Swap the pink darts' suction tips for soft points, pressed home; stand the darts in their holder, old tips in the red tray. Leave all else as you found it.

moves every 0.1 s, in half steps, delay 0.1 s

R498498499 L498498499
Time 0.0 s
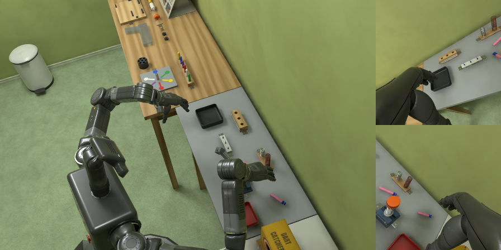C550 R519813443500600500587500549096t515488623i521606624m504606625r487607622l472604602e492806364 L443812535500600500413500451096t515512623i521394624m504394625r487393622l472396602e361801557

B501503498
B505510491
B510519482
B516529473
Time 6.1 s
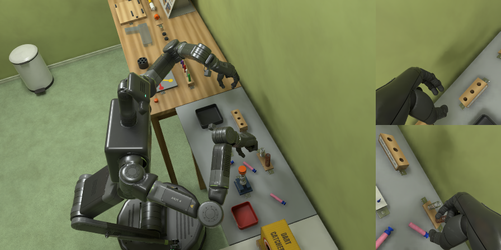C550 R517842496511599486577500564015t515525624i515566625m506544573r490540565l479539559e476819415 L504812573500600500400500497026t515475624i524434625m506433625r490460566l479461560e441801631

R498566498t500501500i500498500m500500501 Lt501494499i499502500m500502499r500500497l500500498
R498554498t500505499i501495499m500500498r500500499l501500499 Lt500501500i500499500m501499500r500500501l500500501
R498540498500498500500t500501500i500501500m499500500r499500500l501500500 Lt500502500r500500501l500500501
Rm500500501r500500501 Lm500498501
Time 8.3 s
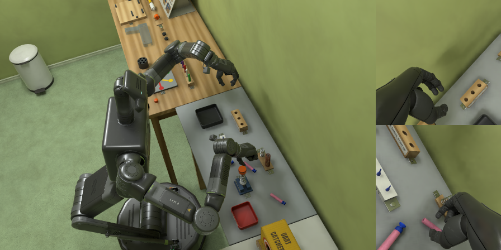C550 R517857496511598487577500564014t515526624i515567625m506544575r490540566l479539560e470825412 L503807573500600500400500497026t515474624i524433625m506432625r490460566l478461560e443801629

Re482474503 L500464498e505486484
R498498498e486478503 L500472498e505492486
Re490484502 L500482498e507500486
Le509510488
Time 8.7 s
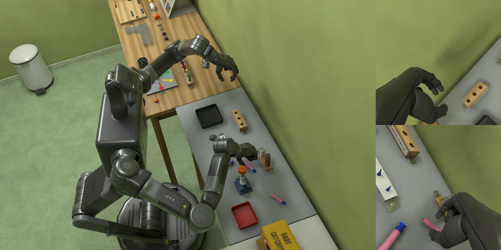C550 R517857496511599487577500564014t515526624i515567625m506544575r490540566l479539560e466820412 L503800573500600500400500497026t515474624i524433625m506432625r490460566l478461560e444798626

hold
L500498498
hold
hold
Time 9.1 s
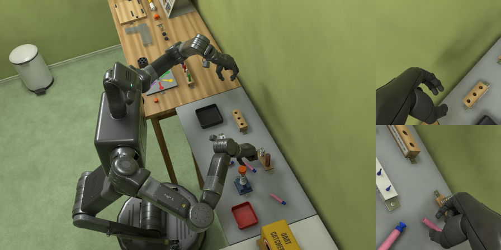C550 R517857496511599487577500564014t515526624i515567625m506544575r490540566l479539560e466819412 L504800573500600500400500497026t515474624i524433625m506432625r490460566l478461560e445799625

hold
R498506500
R498518500
R498526500
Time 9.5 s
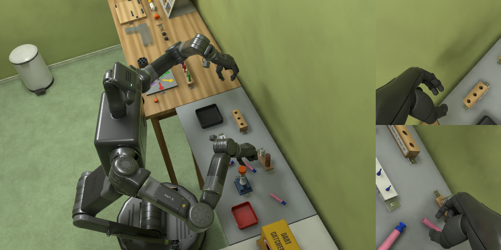C550 R517858496511599487577500564014t515526624i515567625m506544575r490540566l479539560e466819412 L504800573500600500400500497026t515474624i524433625m506432625r490460566l478461560e445799625

R500522498500502498500t500503500i500497500
R500512498t500505500i500495500
Rt500505500i500495500
Rt500505500i500494500
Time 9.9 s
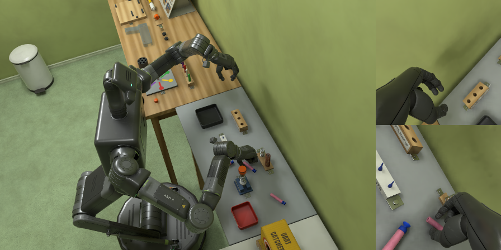C550 R517862496512598487577500564010t515529624i515565626m506544575r490540566l479539560e465821413 L504800573500600500400500497026t515474624i524433625m506432625r490460566l478461560e445799625

Rt500504500i501494500
R498500498t500504500i501494500
Rt500504500i501493500
Rt500504500i501492499
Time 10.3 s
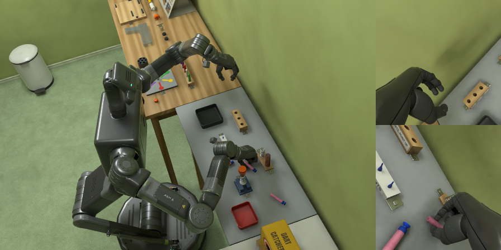C550 R517862496512598487577499564003t515534624i516560626m506544575r490540566l479539560e465821413 L504800573500600500400500497026t515474624i524433625m506432625r490460566l478461560e445799625

Rt500502499i501495498
Rt500506498i501492497m500500498r500500498l500500498
R498498498t501507497i502492497m500500497r500500497 L496500494500498498500
R498476498t501508498i501491498l501500497 L485512473501488484500e490498507
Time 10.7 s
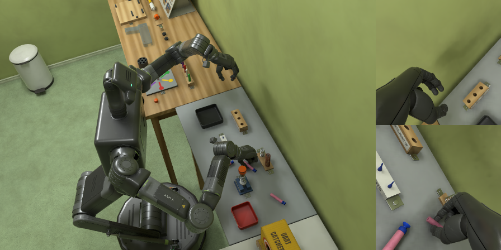C550 R517862496512598487577499564001t515535624i516558626m506544574r490540565l479539559e465821413 L504800573500600500400500497026t515474624i524433625m506432625r490460566l478461560e445799625

R498448500500502500500m500500497r500500497 L472526449497480472500e488504507
R504420504504512496500m500500497r500500497l501501498 L464538426492476468500e494506506
R505410512508524494500t501505499i501495498m500500497l500500498 L462546418481480477500e506512494
R511406521514540491500i501496498m500500497r500501498l500500498 L471540435468492498500e498518500
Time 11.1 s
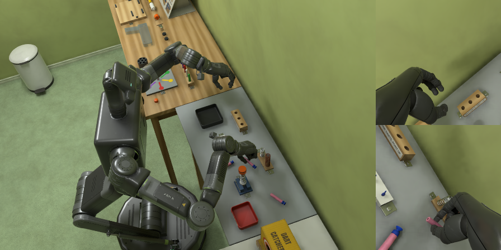C550 R517852496512599488580498560000t515535624i516556626m506544570r490540562l479540556e467818413 L500806563517599497403516484026t515474624i524433625m506432625r490460566l478461560e444799625

R511406529519550487500l500501499 L484528457455504520500e479524511
R500424536521556485500l500501499 L491518476448512532500
R488446541521558485500t500504499e527488561 L493514482446514533500
R472472547523558485500e529476562 L493516480448514533500e469540511
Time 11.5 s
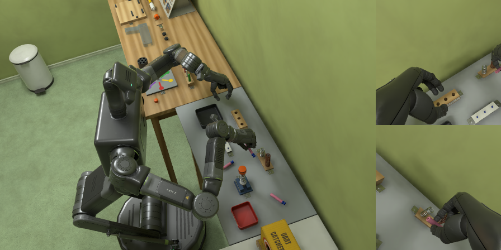C550 R519836502517598495594485530000t515536624i516557626m507544568r490541560l479541554e471814421 L496811553504595469401499484026t515474624i524433625m506432625r490460566l478461560e441803627

R463486550523550481500t500505498i500494498e527462557 L495516480448514533500e474544505
R460492544519516477500t501506498i501494498m500500499r500501499e519454523 L495516480448516533500
R460494536515480475500t501508498i501493498l500500499e507454482 L495516482448514533500
R465492522507454476500t501507498i501494498m500500498r500501498e494464450 L495516482450514532500
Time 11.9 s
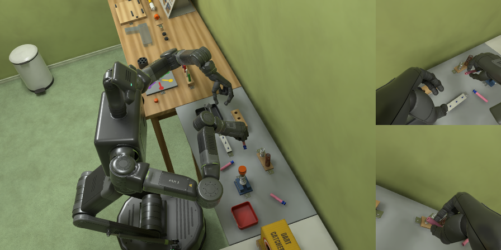C550 R513833512530595504595470505000t515535624i516557625m507544567r490541560l479541554e476808431 L494814549480577439404473499026t515474624i524433625m506432625r490460566l478461560e436811628

R469492515503444478500t501506499m500500499e483482435 L495514482450514532500
R474492509499440480500t501506498e475494429 L497514484457512528500
R476494509499438480500t501507498i501493498e471502429 L498512490465510522500
R478492509499438480500m500500499e467506432 L498506494479506513500
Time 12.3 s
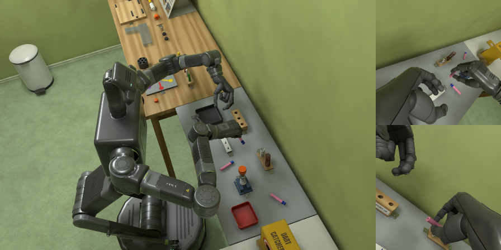C550 R508832516539590518582457538000t516536624i516557625m507544566r490542558l478541553e474803420 L493816545461549422411457517026t515474624i524433625m506432625r490460566l478461560e432818627

R480492509499438480500l500501499e467502436
R480488509501438480500r499500499
R480492509501438480500
R480492509501438480500e478488461
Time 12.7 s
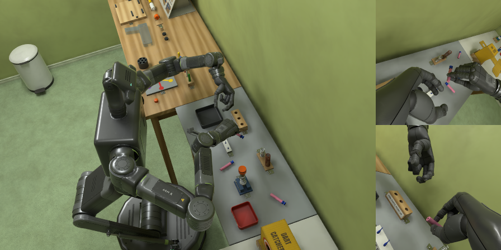C550 R504830519540585534554448566000t516536624i516557626m507544565r490542558l478541552e468803408 L493817545458542420414455522026t515474624i524433625m506432625r490460566l478461560e432821626

R480492509499440480500e484486469 L498498498
R480490509499440480500
R479488511501438480500
R480488509501438480500
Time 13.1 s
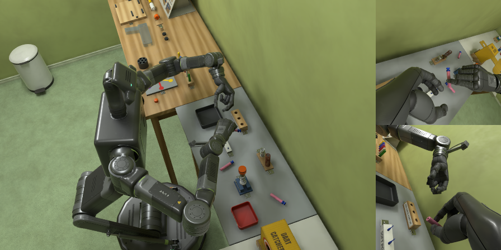C550 R500829522535580549516444581000t516536624i516557626m507544565r490542558l478542552e465798402 L493817545458543420414455522026t515474624i524433625m506432625r490460566l478461560e432821626

R480488507501440480500
R480488507499440480500
R478490507499440480500
R476492505497438480500t500505499i500495499
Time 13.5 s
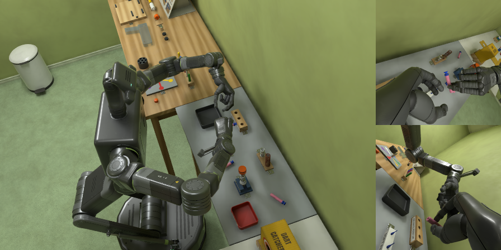C550 R496827524524576561475444579000t516536624i516557626m507544565r490542558l478542552e468773409 L493817545458543420414455522026t515474624i524433625m506432625r490460566l478461560e432821626

R474492505497438480500t500506498i501495498r500500501l501499501
R474490507499438480500t500505498m500500501
R474490509499438480500i501496499r500500502
R474490507499440480500t501504499m500500502l501500501
